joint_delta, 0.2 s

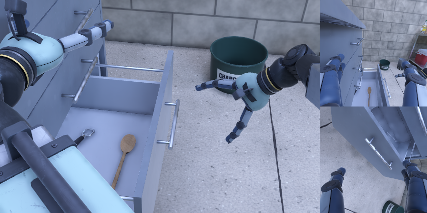R joints 31 76 59 43 -63 -52, 581 -321 293, 55 37 -75, 81 -4 58, 126, tips 0 -75 146, 12 74 147, -12 74 147. L joints 4 95 15 81 -54 11, 642 18 613, 66 -75 -7, -75 -66 3, 126, tips 0 75 145, 12 -74 147, -12 -74 147. Torso joints 269. Camera 88 238 910, 61 -47 -64, -60 -80 1

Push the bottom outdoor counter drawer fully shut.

R506434536567494305500t500500500 L500500500501500500500
